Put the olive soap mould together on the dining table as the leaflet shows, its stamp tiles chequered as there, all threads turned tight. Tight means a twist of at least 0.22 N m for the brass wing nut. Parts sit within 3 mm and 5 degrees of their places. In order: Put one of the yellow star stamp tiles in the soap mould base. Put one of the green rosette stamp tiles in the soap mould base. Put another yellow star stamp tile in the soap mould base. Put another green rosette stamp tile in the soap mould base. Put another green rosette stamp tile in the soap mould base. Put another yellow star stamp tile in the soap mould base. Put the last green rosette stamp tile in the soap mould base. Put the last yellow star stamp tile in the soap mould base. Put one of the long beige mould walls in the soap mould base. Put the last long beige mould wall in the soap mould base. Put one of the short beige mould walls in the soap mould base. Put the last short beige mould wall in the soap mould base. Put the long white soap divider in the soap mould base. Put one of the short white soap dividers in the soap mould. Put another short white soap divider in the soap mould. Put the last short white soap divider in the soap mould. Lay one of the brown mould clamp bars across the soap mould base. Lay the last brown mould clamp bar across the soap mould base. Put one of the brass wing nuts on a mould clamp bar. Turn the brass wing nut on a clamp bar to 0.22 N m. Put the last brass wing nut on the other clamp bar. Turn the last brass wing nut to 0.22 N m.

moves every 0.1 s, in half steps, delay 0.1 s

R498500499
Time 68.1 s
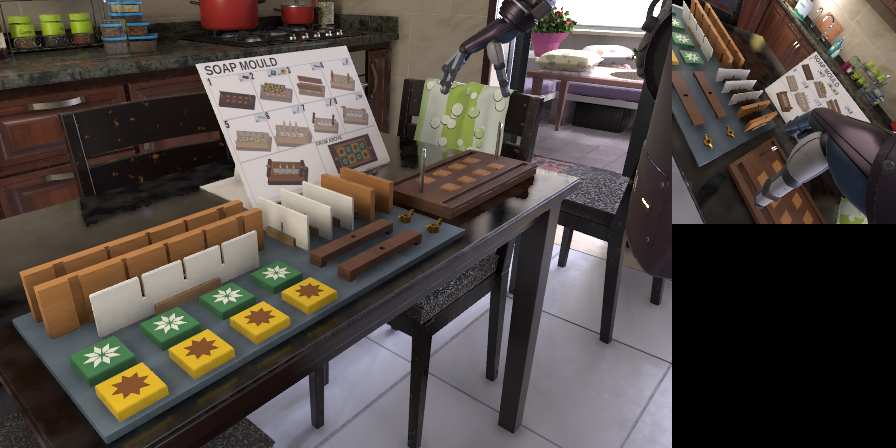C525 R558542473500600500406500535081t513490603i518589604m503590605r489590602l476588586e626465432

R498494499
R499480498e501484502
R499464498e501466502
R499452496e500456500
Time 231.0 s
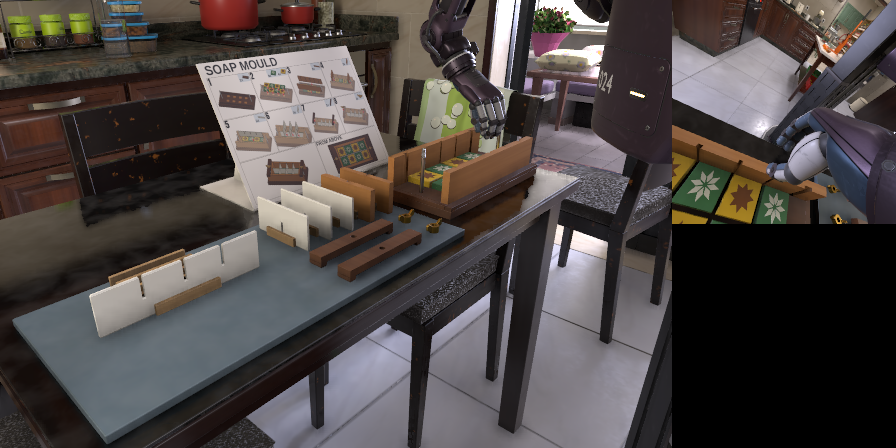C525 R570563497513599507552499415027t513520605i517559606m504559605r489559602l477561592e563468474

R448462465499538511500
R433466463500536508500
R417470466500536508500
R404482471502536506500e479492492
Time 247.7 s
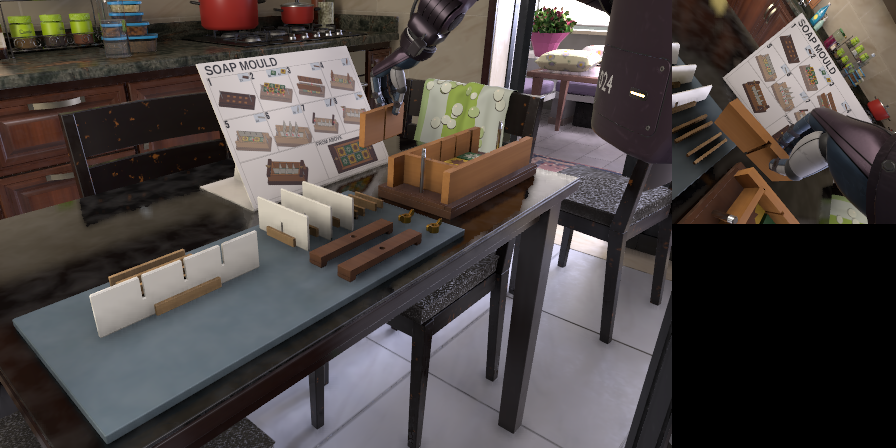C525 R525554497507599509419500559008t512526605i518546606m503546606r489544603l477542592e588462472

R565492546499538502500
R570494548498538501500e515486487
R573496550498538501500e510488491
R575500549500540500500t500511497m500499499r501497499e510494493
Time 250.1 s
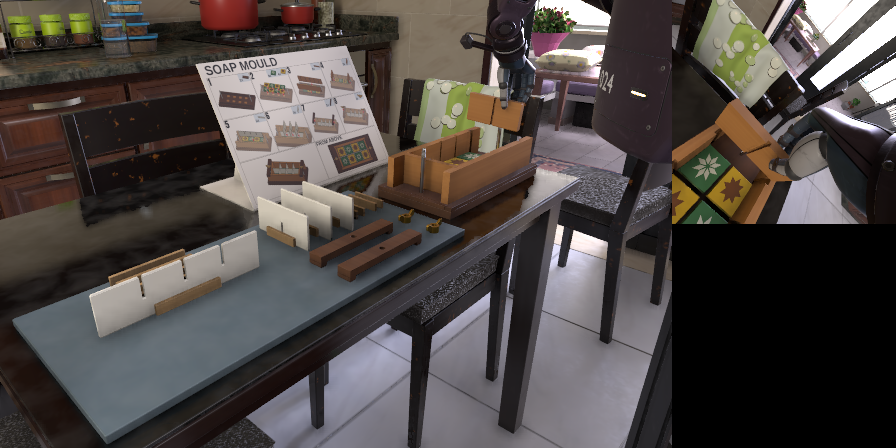C525 R592562536501600497561501579008t513526605i518546606m503546605r490544603l477542592e592468474

R499506496
hold
hold
hold
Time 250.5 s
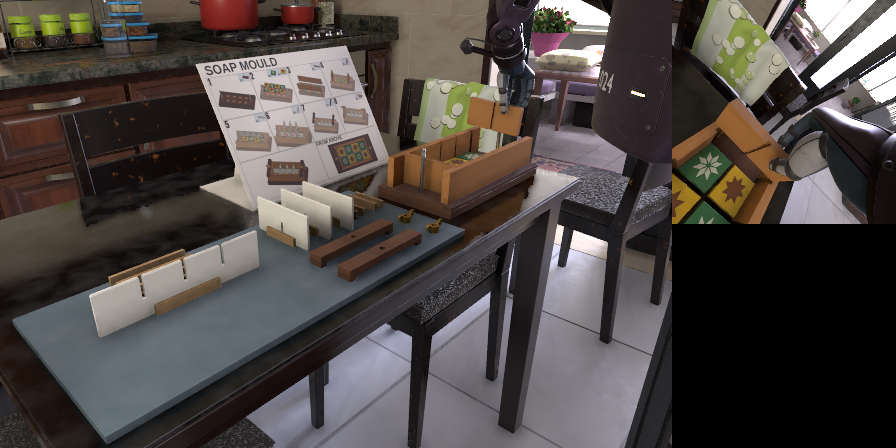C525 R592563536501600497561502579008t513526605i518546606m503546605r490544603l477542592e592469474

R499502498500502500500
R500506500499504502500
R500508500497504503500
R499508498
R498508499501502502500
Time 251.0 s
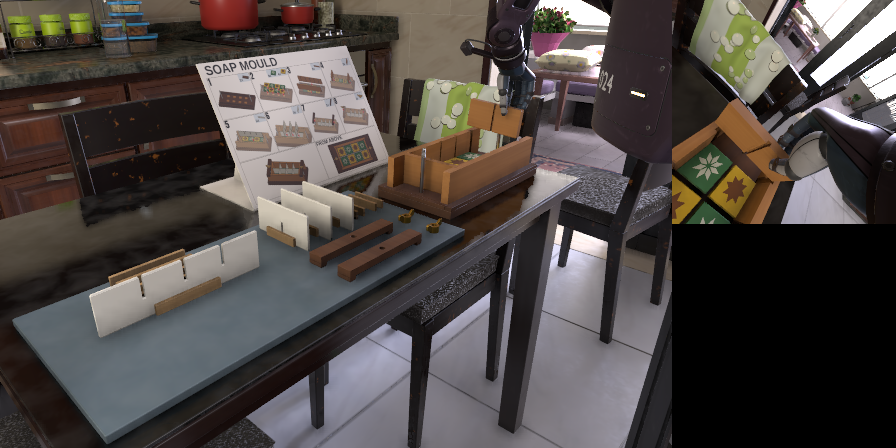C525 R592565536499600496563504578008t513526605i518546606m503546605r490544603l477542592e592471475

R497508497
R501504496500500500500
R507502494
R507500496500498500500
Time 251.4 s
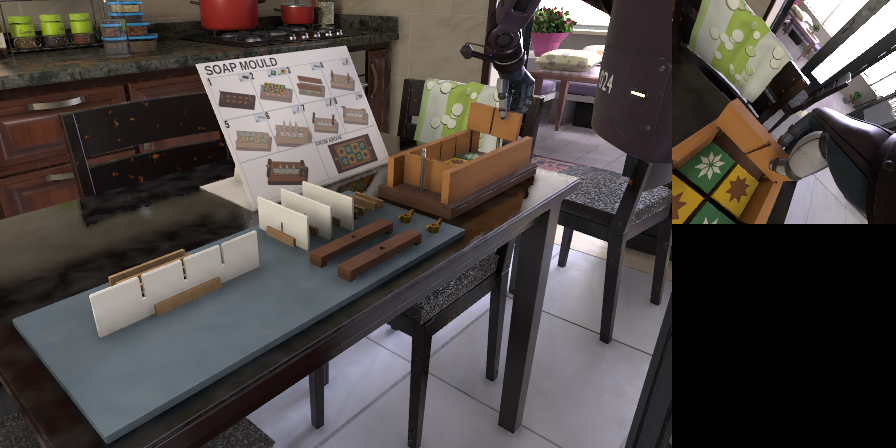C525 R593566536499600496563504577008t513526605i518546606m503546605r490544603l477542592e591472475

R505498496500496500500
R501498498499496498500
R501498498499496498500
R501500498498498499500
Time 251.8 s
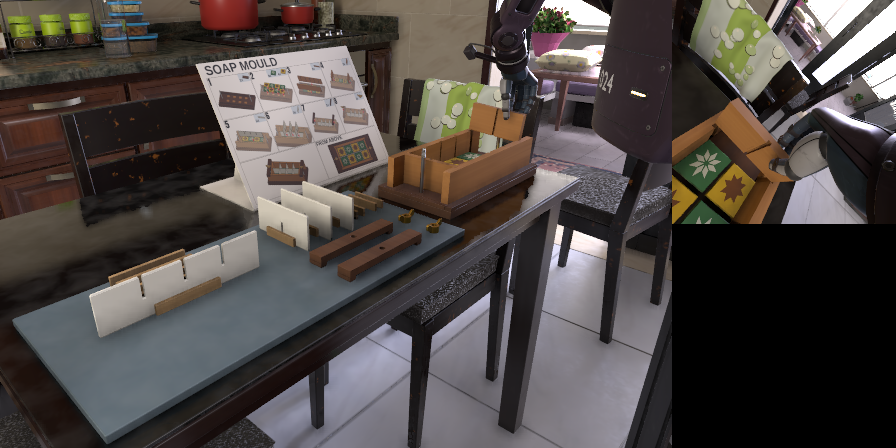C525 R594566536499600495562504579008t513526605i518546606m503546605r490544603l477542592e592471475

R498500494497500497500
hold
R496500495499500498500
R495502497498498499500t501510497r500497498
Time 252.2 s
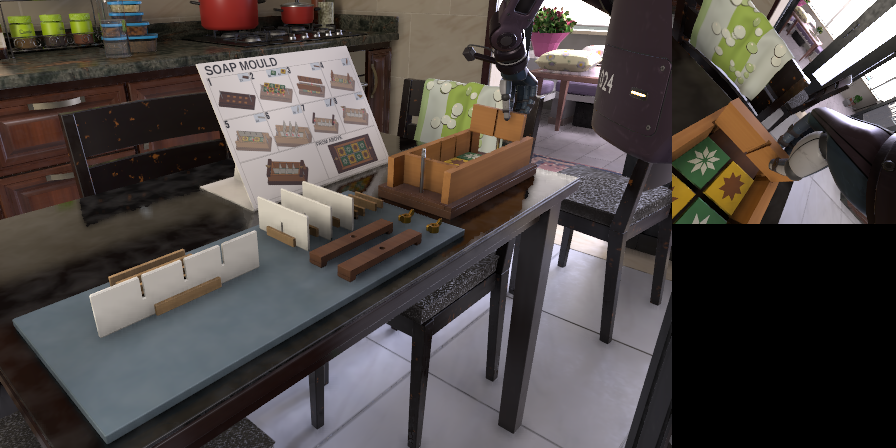C525 R594567536501600494561504579008t513526605i518546606m503546605r490544603l477542592e591472475

R496502499497496497500
R494502502497500497500
R494502502
R496500499499502498500
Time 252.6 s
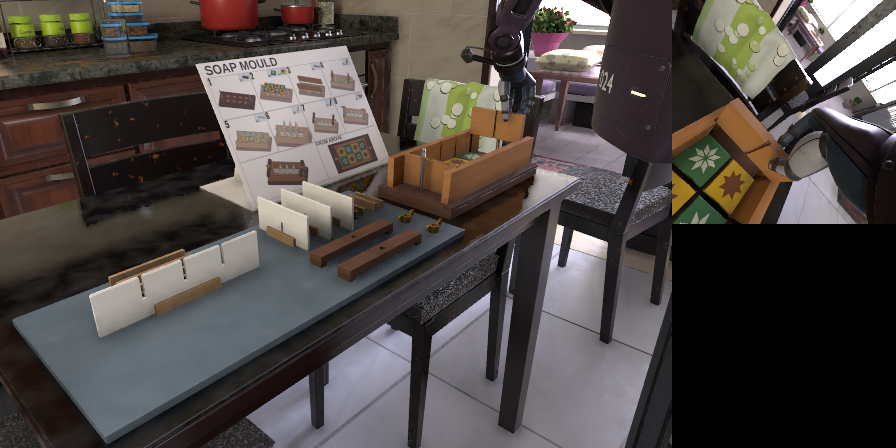C525 R593567536503600492560505580008t513525605i518546606m503546605r489543602l477542592e591473475

hold
hold
R499508498501498502500t500514496i499491496
R499520498501496504500t501524491i499486494m501497499
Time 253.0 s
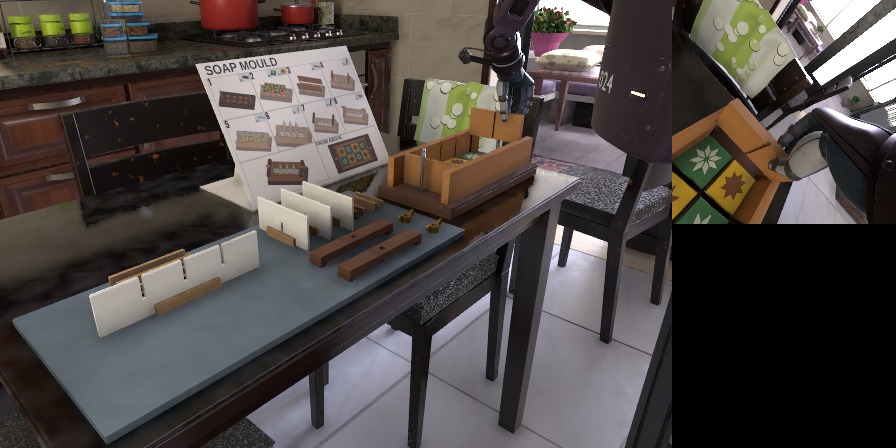C525 R593568536504600491561505579008t513525605i518546606m503546605r489543602l477542592e591473476

R499528498t503533485i498481491m501494498r501496498
R499534498i498480490
R499538498t502532484i496479489m500494497r501495498l500499500
R498538499
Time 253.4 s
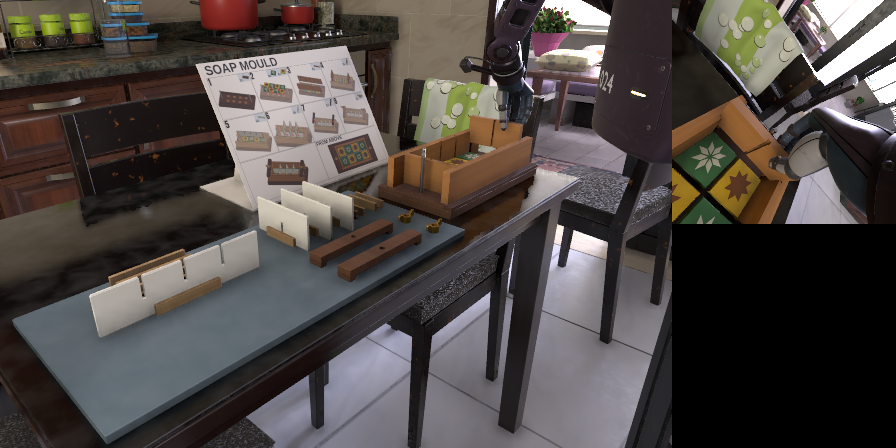C525 R593574536502600491560506580006t514527605i518546606m504545605r489543602l477542592e589477477

R499530498
R499520498t501525490i498484493m500495498r501496498
R499510498t500509498i499494498m500498500r500499499
R499502498500500500500t500499500i500501500m500501500r500501500l500502500
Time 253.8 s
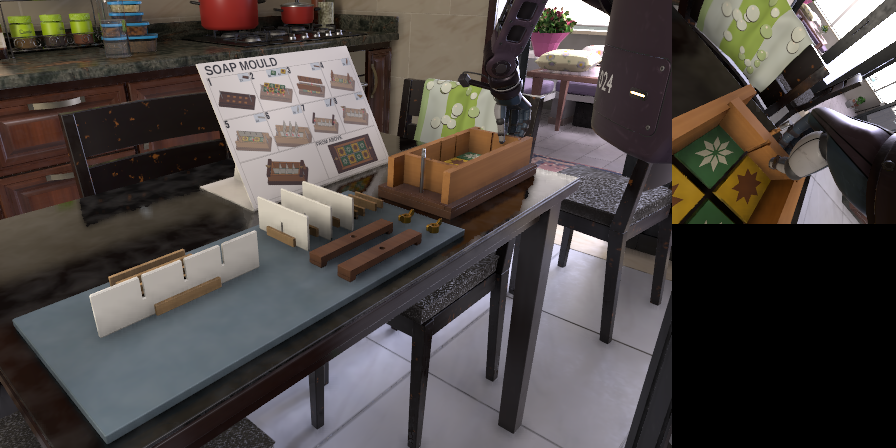C525 R593580536502600491560506580006t514527605i518546606m503545605r489543602l477541592e587483479

Rt500497500i500503500m500503500r500503500l500503500
Rt500496500i500505500m500506500r500506500l500506501
Rt499494499i500511499m500511500r500510500l500520501
Rt499496499i500508499m500508500l501519500
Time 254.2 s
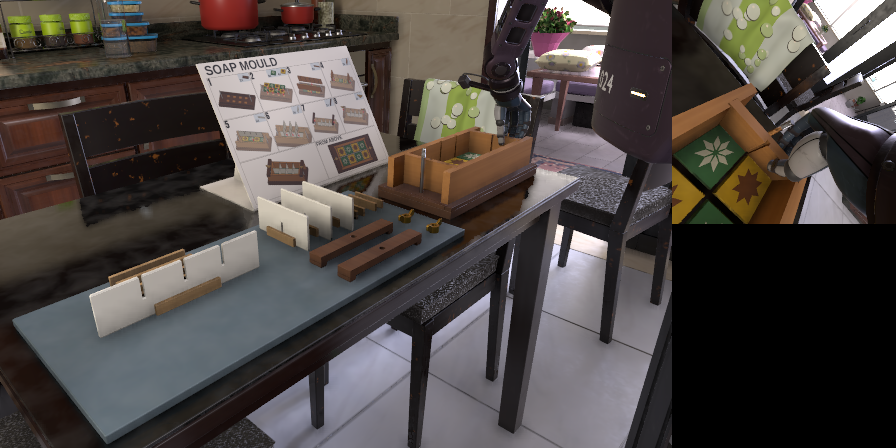C525 R593581536502600491560506580013t514523605i518549606m503548605r489546602l477543591e587483479

Rt499500500m500505500r500508500l501517499
Rl501510498
Rt500502500l501506498
Ri499499501l500504499
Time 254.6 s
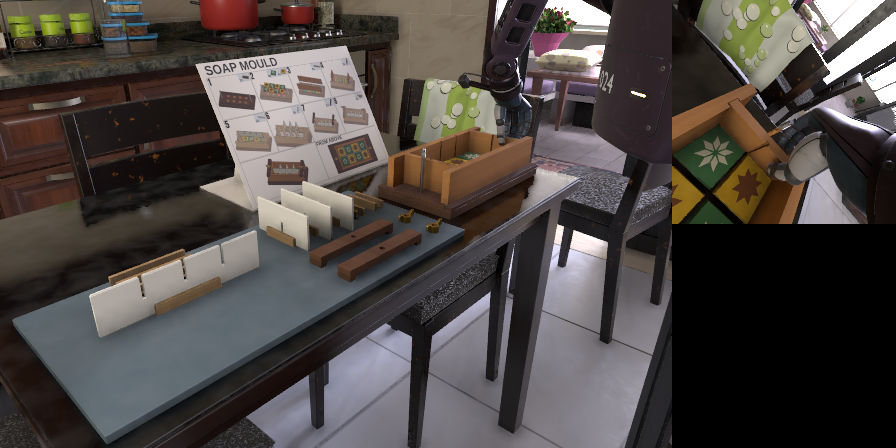C525 R593581536502600491560506580024t513521605i518557605m503557605r489557602l478563591e587483479

Rl500499501
R499498496l499497501
R499496496l500494501
R499482496l499495501
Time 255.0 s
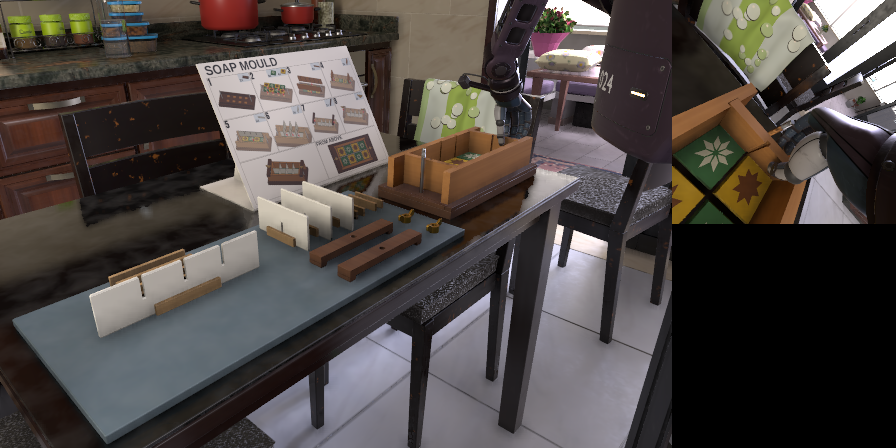C525 R593581536502600491560506580022t513522604i517556606m503557605r489557602l478563591e587483479

R499468496i500499500m500499500r500499500l499496501
R492462488501496502500t500501500
R482468474501492502500
R467476449499484504500
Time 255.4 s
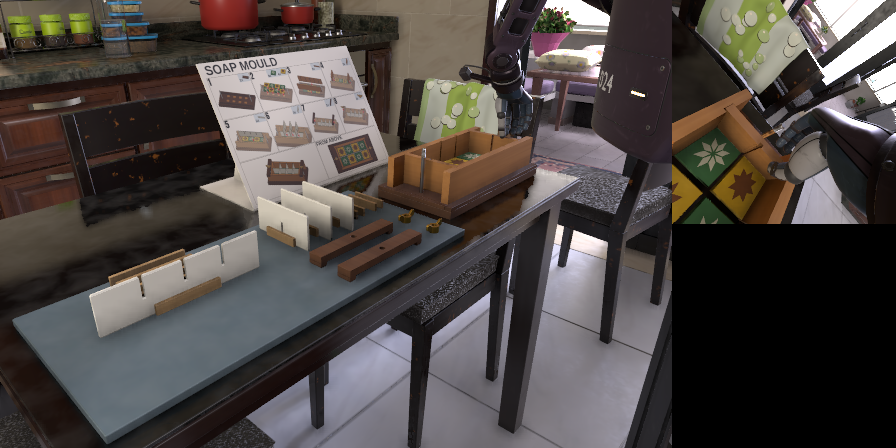C525 R592575535501600492558506581021t513522604i517555606m503556605r489557602l477558592e589476477

R451484425500476506500
R439488409500472508500
R433492405500468508500
R432494409498466509500
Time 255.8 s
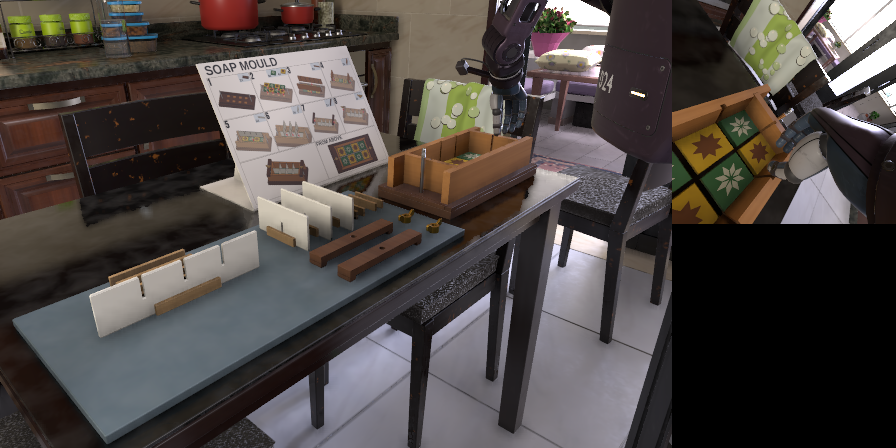C525 R583572521499600492545507589020t513523604i517555606m503556605r489556602l477558592e592468474

R429496412498466509500
R425498411499464511500
R424498416499464511500
R422500418497464511500
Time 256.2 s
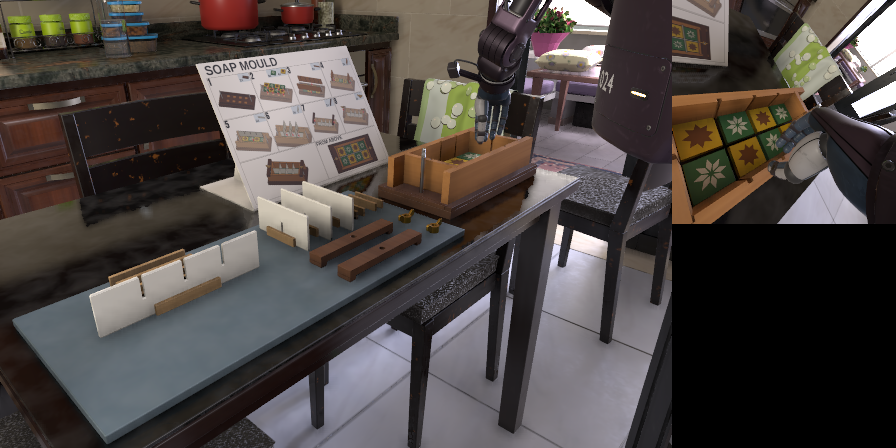C525 R567571500494599491517510598020t513523604i517555606m503556605r489556602l477558592e598467471

R421500421497462511500
R421502427497462511500
R419502430497464511500
R416502431497464511500
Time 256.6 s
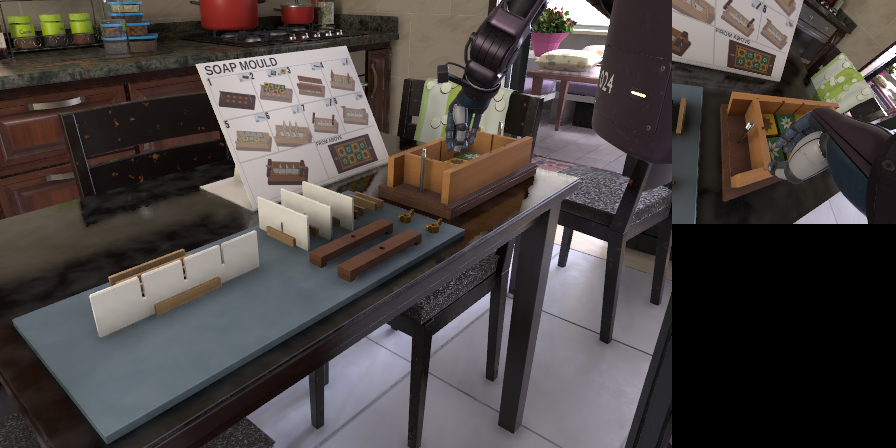C525 R552571486490599488492511599020t513523604i517555606m503556605r489556602l477558592e597470473

R414504431497462511500
R414504431497464511500
R412504432497466511500
R410504432496466509500
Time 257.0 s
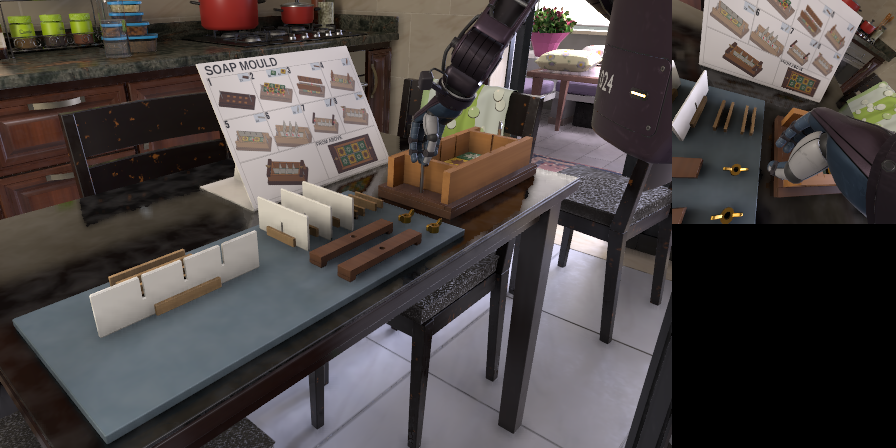C525 R534571471487598483465512593020t513523604i517555606m503556605r489556602l477558592e591478477

R408504433496468509500
R408502435496472509500
R410502434496474507500
R412502432498476507500
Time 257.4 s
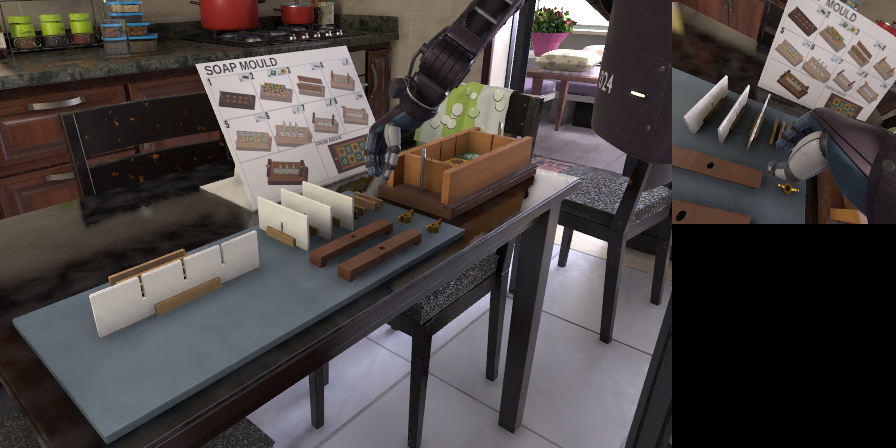C525 R515572456485596477443511582020t513523604i517555606m503556605r489556602l477558592e581491480

R412502432498480507500
R412502432500484506500
R411502430500486506500
R411500430502486506500
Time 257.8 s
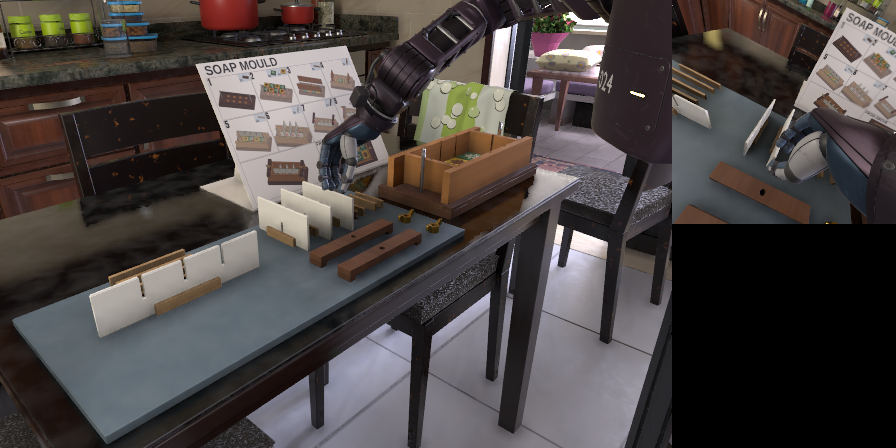C525 R493573439485595473430509571020t513523604i517555606m503556605r489556602l477558592e562511478

R413500429502488506500e417556466
R412500427502492506500e413548458
R414500427502494506500
R415500429504494505500
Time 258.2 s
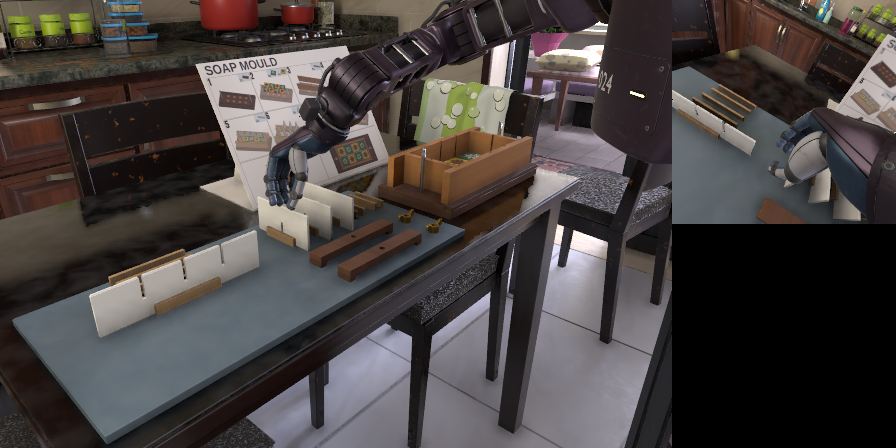C525 R477573426484595472425506565020t513523604i517555606m503556605r489556602l477558592e548520472

R414500427504496505500
R416502426503498503500
R419502430505498503500
R433504440506500505500e440510436
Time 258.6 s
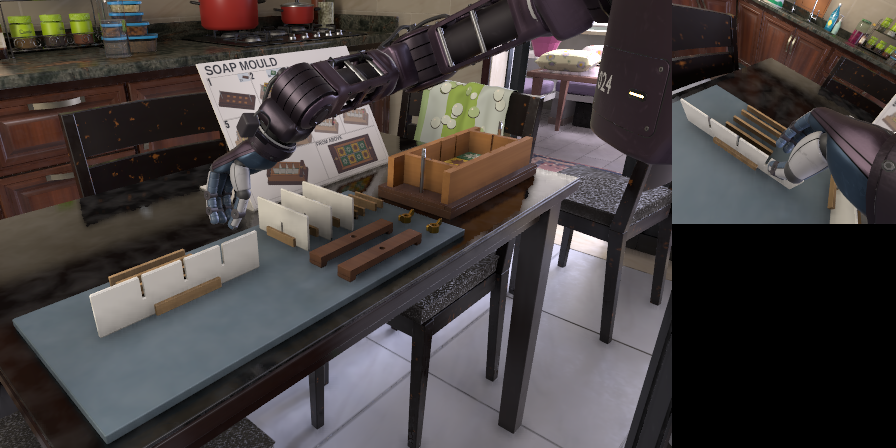C525 R456574408482595474422503563020t513523604i517555606m503556605r489556602l477558592e527529453

R449508454
R472512475
R491514490
R501512498
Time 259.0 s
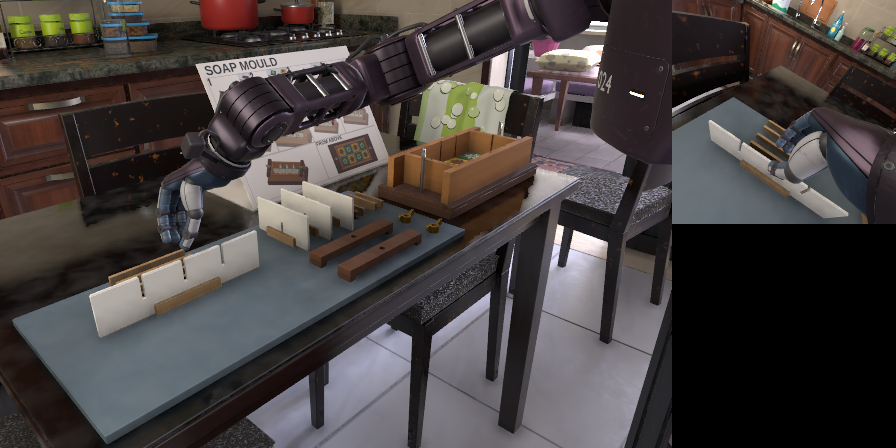C525 R447576400481595476422501563020t513523604i517555606m503556605r489556602l477558592e521531446

R502508499
hold
hold
hold
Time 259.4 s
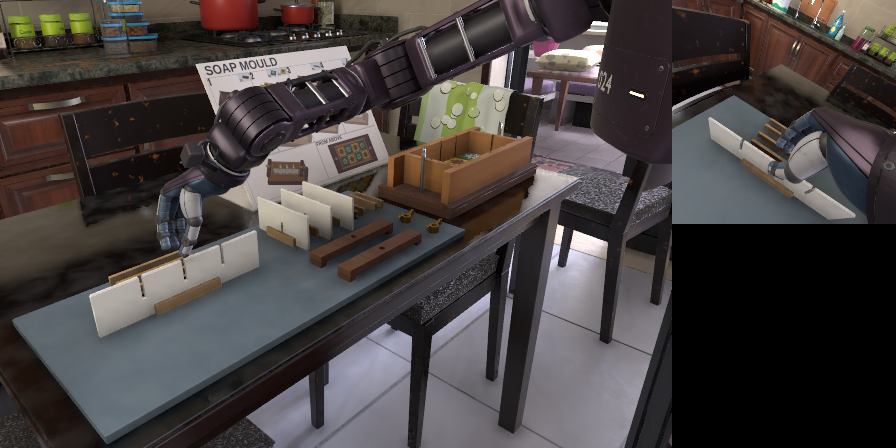C525 R447577400481595476422500563020t513523604i517555606m503556605r489556602l477558592e521531445

hold
hold
R504500499
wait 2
R502498499
hold
R501500498
R501510498
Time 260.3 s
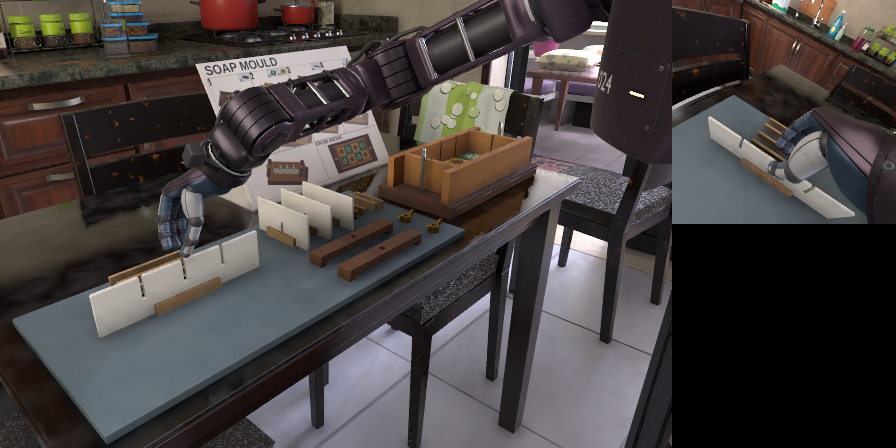C525 R447578401481595476422500563020t513523604i517555606m503556605r489556602l477558592e521531446

R501522498
R501530498
R501532498t500504500i500493500m500495500r500496500l500494500
R502526499502500501500
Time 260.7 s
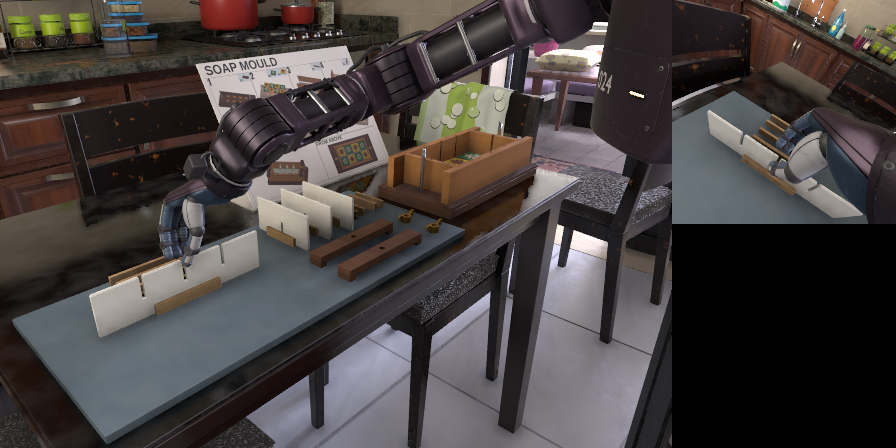C525 R447582401481595475422500563020t513523604i517555606m503556605r489556602l477558592e522533445

R502518499t500504500i500492499m500495500r500496500l500494500
R502508499t500504500i500492499m500494500r500496500l500494500
R501502498t500504500m500495500r500496500l500494500
Rt500504500i500495500m500494500r500496500l501494500
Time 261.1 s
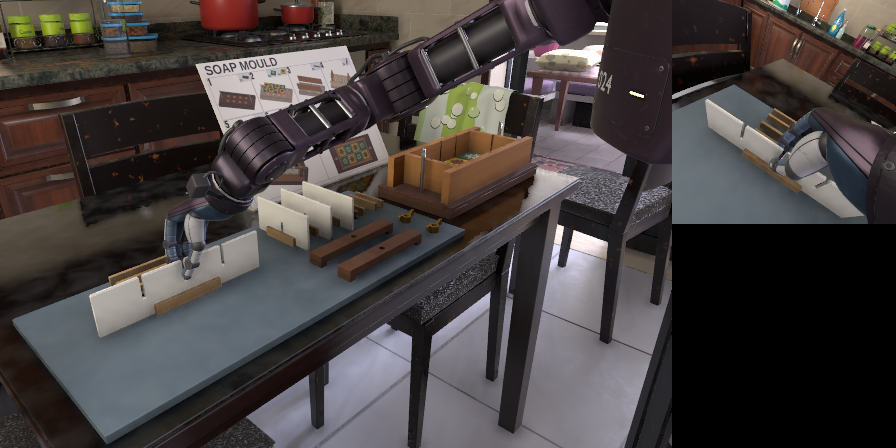C525 R447586401480595476422500563008t513527604i517546605m503549606r489552602l476551592e523535444

Ri500499500m500494500r500496500l501495500
Rt500504499i500497499m500499499r500491500l500495500
Rt500504498i500496498
Rt500505498i500498499
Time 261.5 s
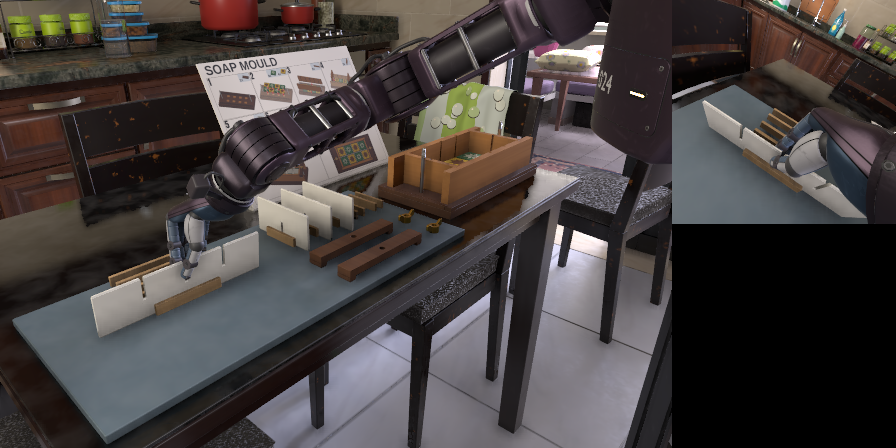C525 R447586401480595476422499563002t513529605i517543606m503543606r489545602l477544592e523535444

Ri500499499
Ri500500499
Ri500500499
hold
hold
R503498495
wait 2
R503484497
R504468499
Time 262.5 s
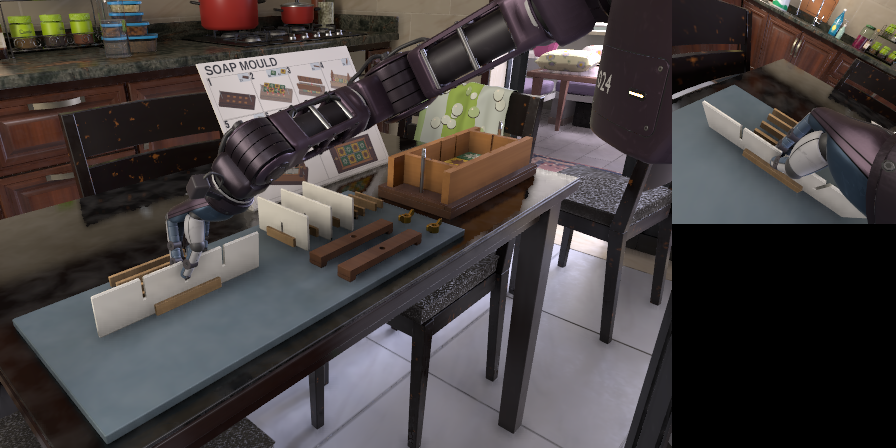C525 R447586401480595477422499563002t513529604i517542605m503545605r489541602l477542592e522535443

R506450505e497474520
R513442515500498500500
R528436540500492500500
R543434563500486500500
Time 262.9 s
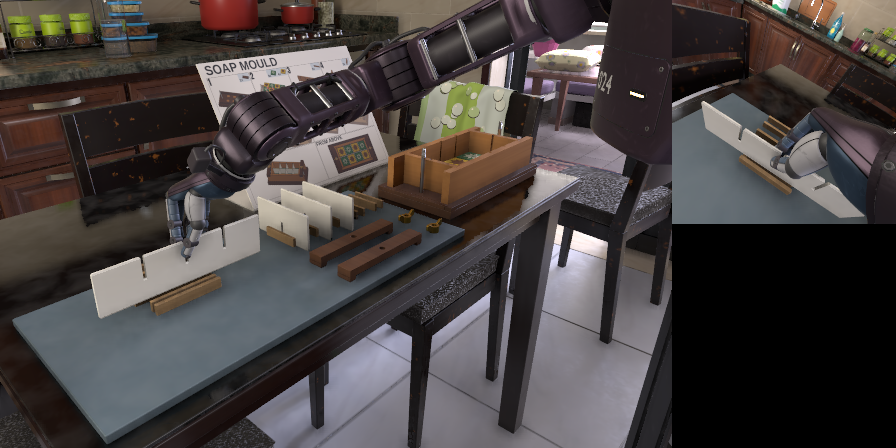C525 R448577402480595476422499562002t513529604i517542605m503545605r489541602l477542592e522531447

R554440578500484500500
R559446583500486500500
R562454584500486500500
R562458584500486500500
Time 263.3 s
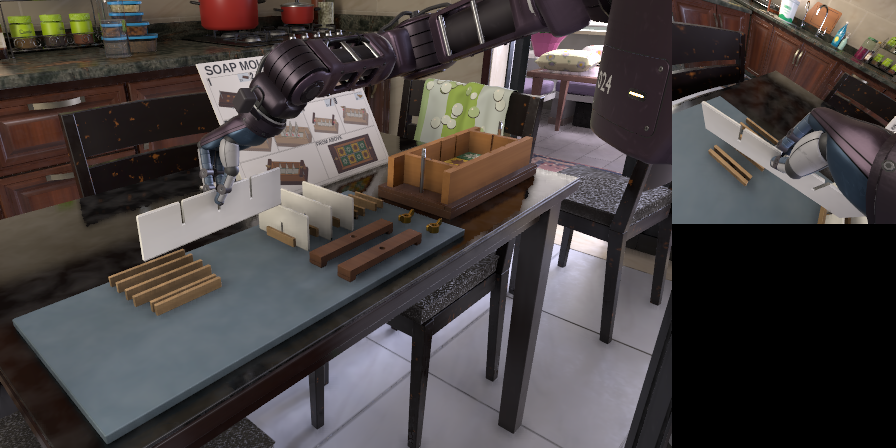C525 R460563420482595474415499553002t513529604i517542605m503545605r489541602l477542592e540519468

R562462586500488500500
R565464587500490500500
R566466585500492500500
R566470585499492498500
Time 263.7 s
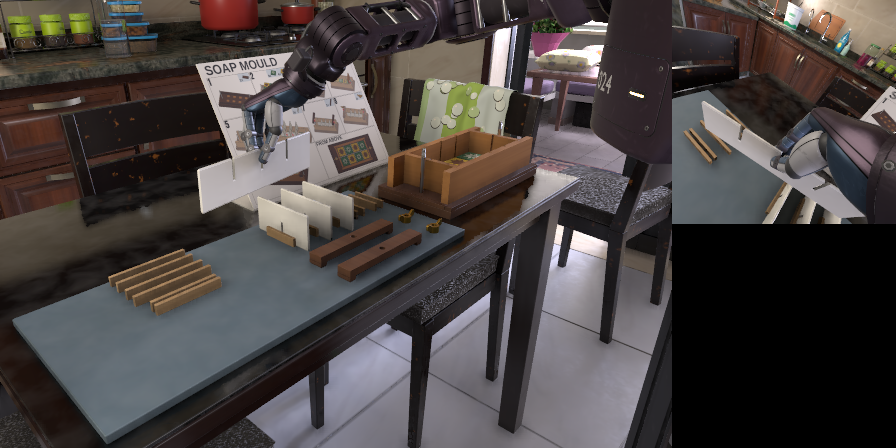C525 R473556439484595473411498546002t513529604i517542605m503545605r489541602l477542592e560506478

R568474584
R570476584502498499500t502505499i500499499
R574480583e593436498
R574482583e585444490
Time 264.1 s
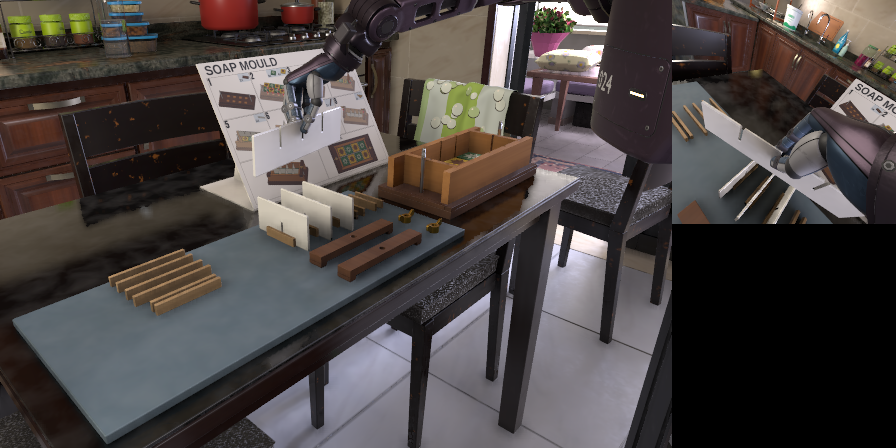C525 R486551455485595473410499544002t513529604i517542605m503545605r489541602l477542592e575496481

R575484580500502500500
R579486579500504500500
R582490574
R583492572502504499500
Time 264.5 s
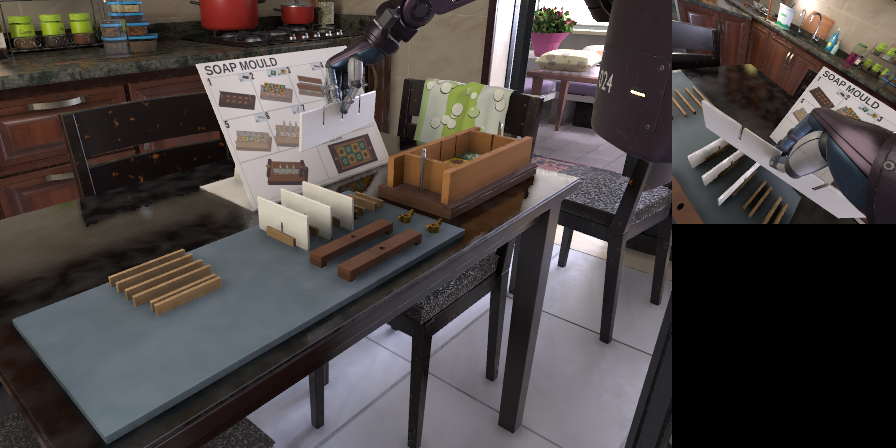C525 R502548473485595473411498545002t514529605i518542605m503545605r489541602l477542592e593483478

R584496569502506499500e563482473
R588498568502508499500
R591500563499508498500
R592502559499506498500
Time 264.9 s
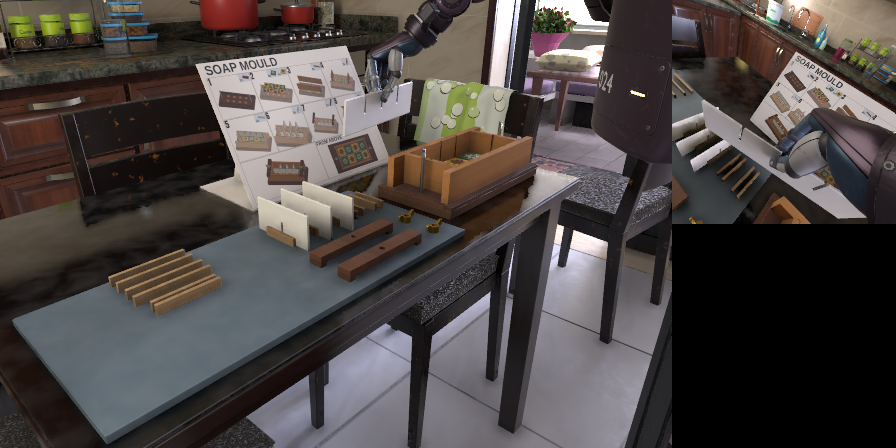C525 R521547489483595475413497549002t514529605i518542605m503545605r489541602l477542592e607478472

R593506556502506499500
R593508554502506499500
R594512552502508499500
R594518552500508500500t500505498r501498499
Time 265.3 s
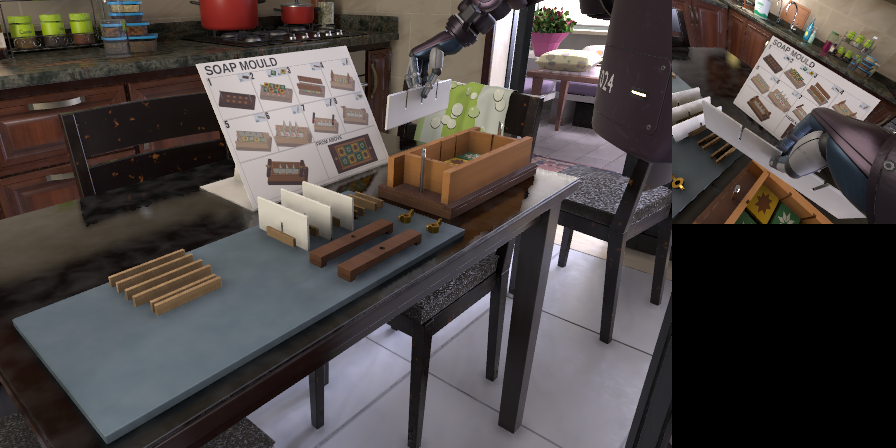C525 R541548503482595476415497553002t514529605i518542605m503545605r489541602l477542592e621485466

R593528548500508500500
R587536543502506499500
R565546531502504499500
R539552520501504498500t500505499r499500500
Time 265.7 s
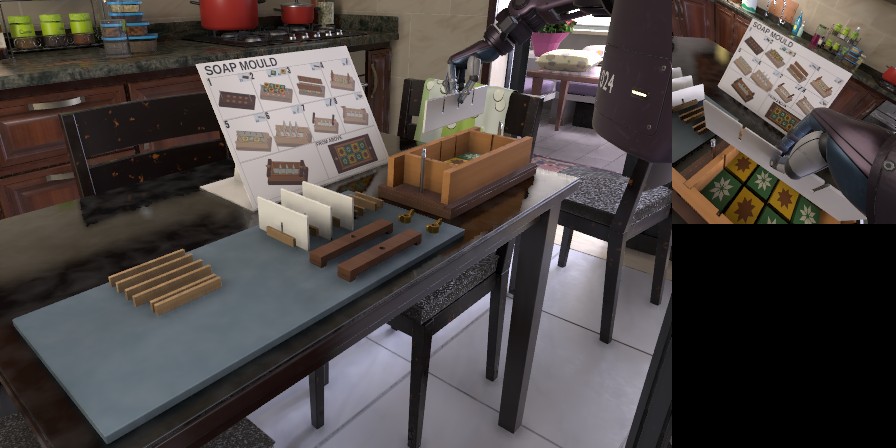C525 R561554514479595477419496558002t513529604i518542605m503545605r490540602l477542592e628495460

R517542508
R502526501
R498514499r501499499
hold
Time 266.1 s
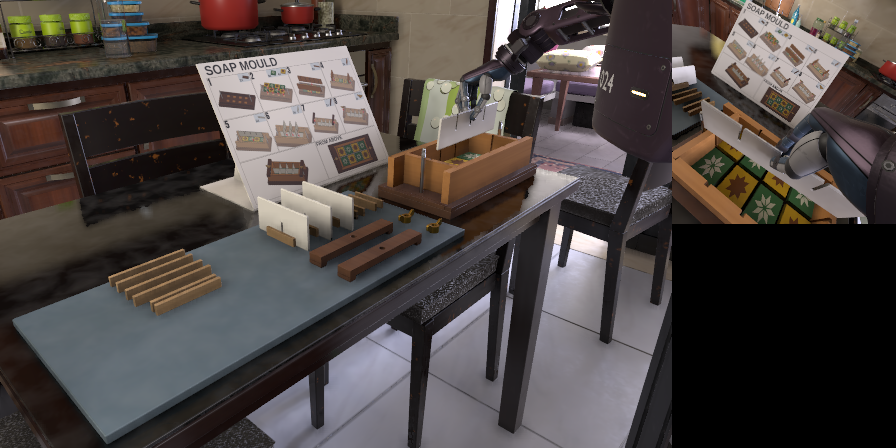C525 R566563517480595478419497559002t513529604i518542605m503545605r489541602l477542592e628502460

R499500498
hold
R497500497
Rr500501500
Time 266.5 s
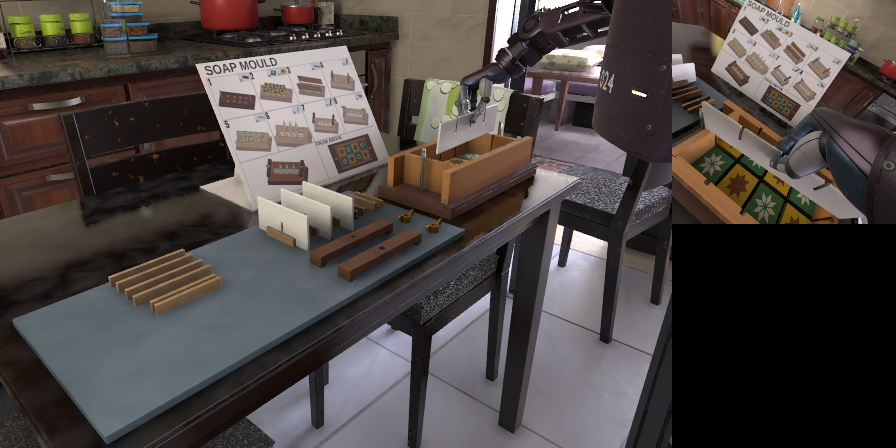C525 R567564517480595478419497559002t513529604i518542605m503545605r490541602l477542592e628502460

R498498499
hold
hold
hold
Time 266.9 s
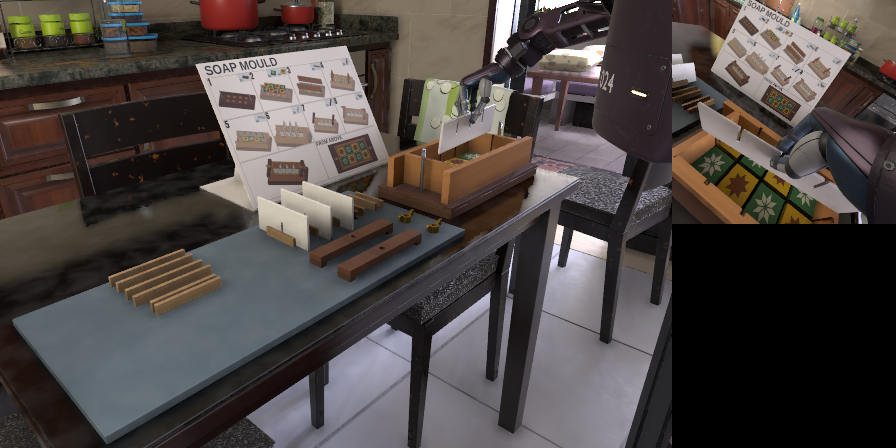C525 R567564517480595478419497559002t513529604i518542605m503545605r490542602l477542592e628502460

hold
hold
R495498497
R493498498
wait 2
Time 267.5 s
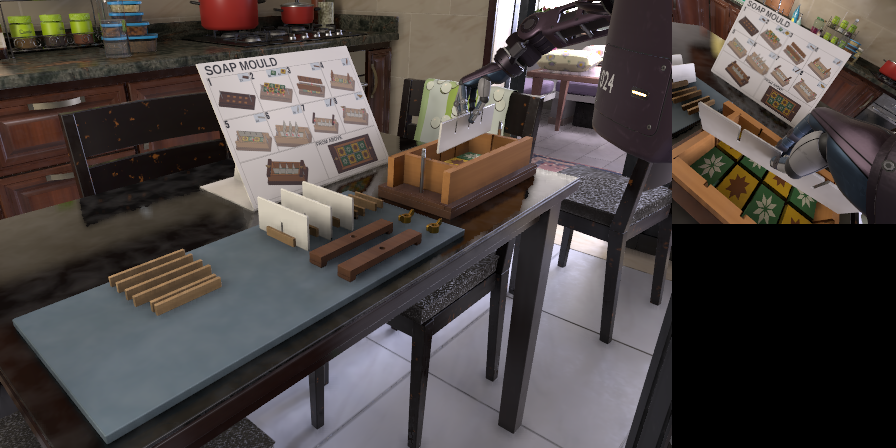C525 R566564517480595478419497559002t513529604i518542605m503545605r490542602l477542592e628502461

hold
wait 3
R498492499500502500500
R498486499498506501500
R498488501498512499500t502505499i500499499
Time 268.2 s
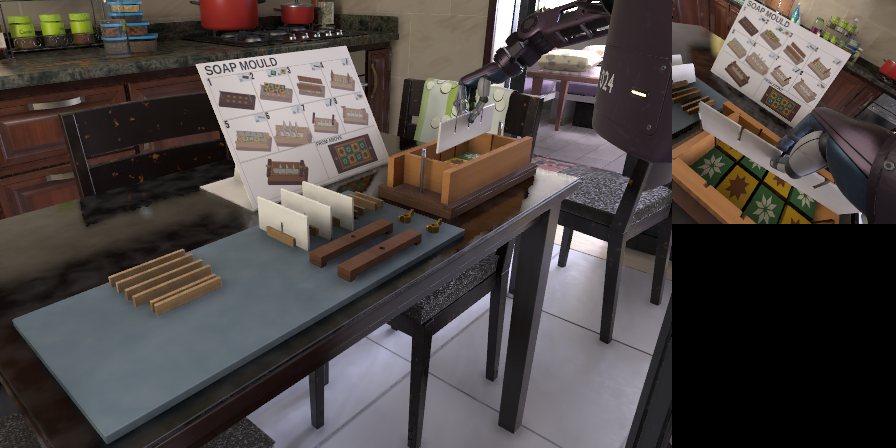C525 R566563517480595478420497560002t513529604i518542606m503545605r490542602l477542592e628502460

R496496501495516497500
R496500501497514497500
R496504499498508499500
R498504499
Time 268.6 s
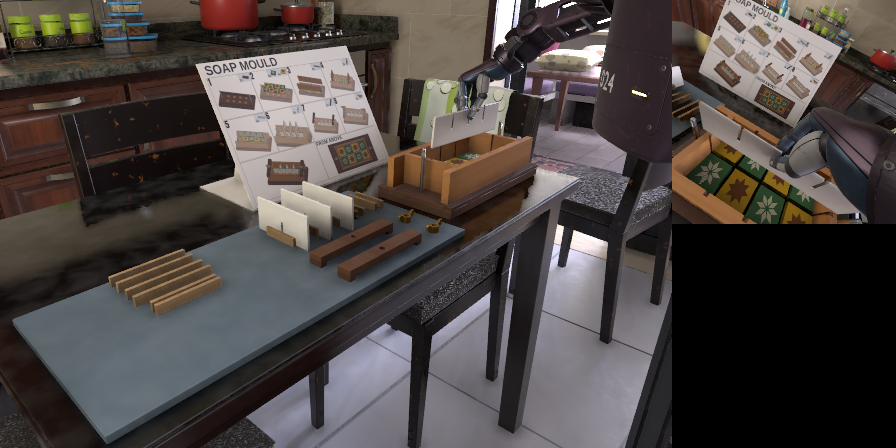C525 R566562518479595478426499567002t514529605i518542605m503545605r490542602l477542592e628498461

R498504499
hold
hold
hold
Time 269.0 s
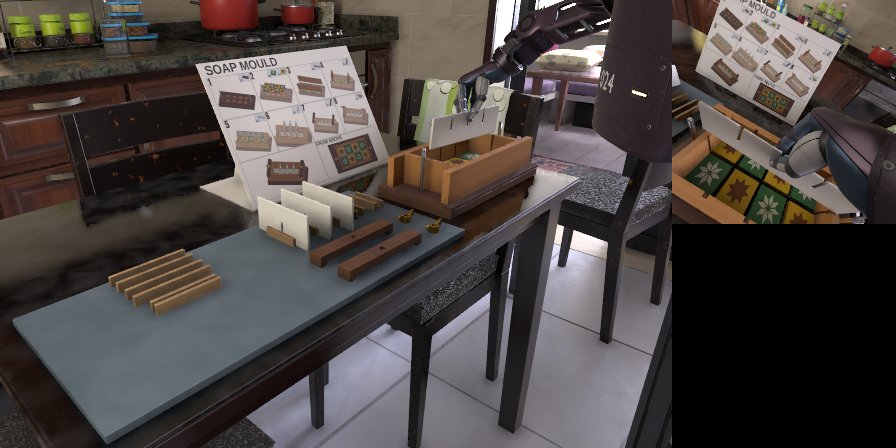C525 R565563518478595477427500568002t514529605i518542605m503545605r490542602l477542592e628499461

hold
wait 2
R499502496501500498500
R499506496501500496500
R498508499
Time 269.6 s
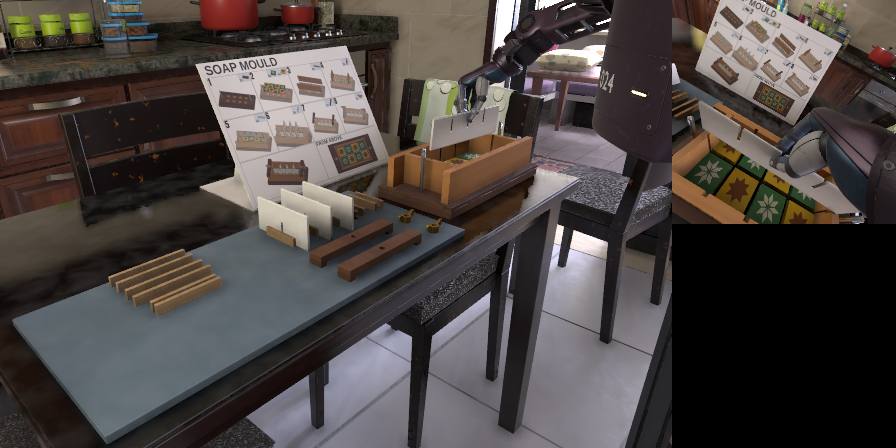C525 R566564517480595478427501568002t514529605i518542605m503545605r490542602l477542592e627498461

R498508499
R498508499
R496506499
R494502502500498500500
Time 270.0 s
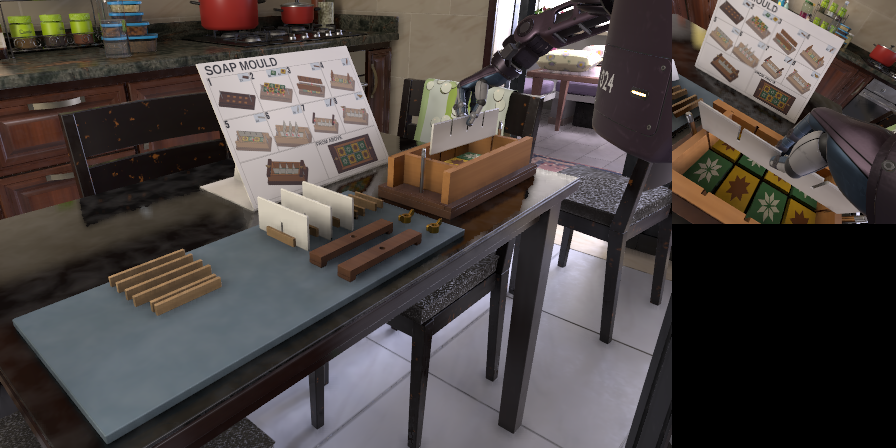C525 R565566518480595477427501568002t514529605i518542605m503545605r490542602l477542592e627499462

R496502501
R496502501500498500500t500505499i500499499
R498502501
R500504500
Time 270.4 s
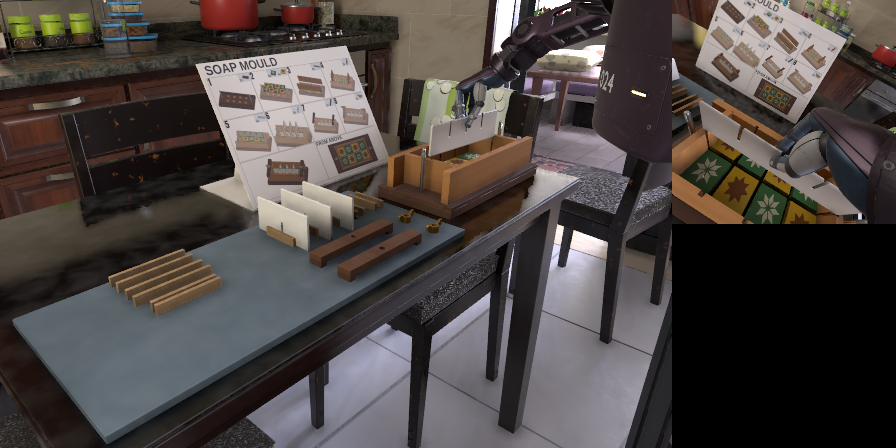C525 R565566518480595477426501567002t513529605i518542605m503545605r490542602l477542592e626501462

R502504499
R501502498501502498500
R501502498
R501502496501498498500
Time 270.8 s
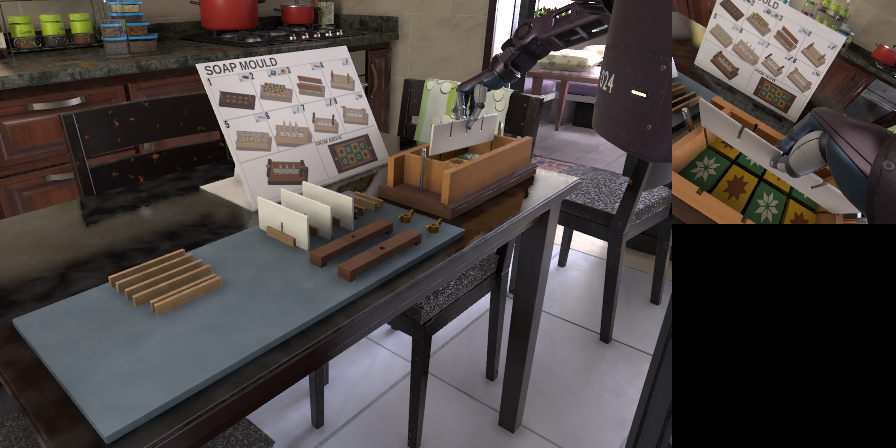C525 R566567518481596478426501568002t513529605i518542605m503545605r490542602l477542592e626501462

R501502496
R499502496502498499500
R498502494504498499500
R494502495
